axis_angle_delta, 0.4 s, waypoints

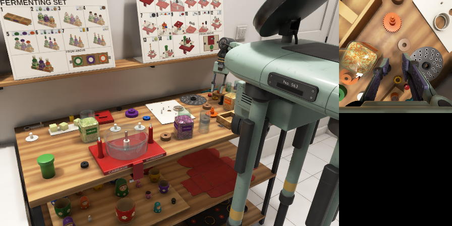R 712 -264 102, -7 20 -98, 76 64 8, 33. Base. Camera -340 696 632, 76 -47 -44, -52 -86 3

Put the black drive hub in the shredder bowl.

position: 0.6 -6.4 -2.3; rotation: -0.17 0.36 -0.92 11.0
base: 0.0 0.0 0.0
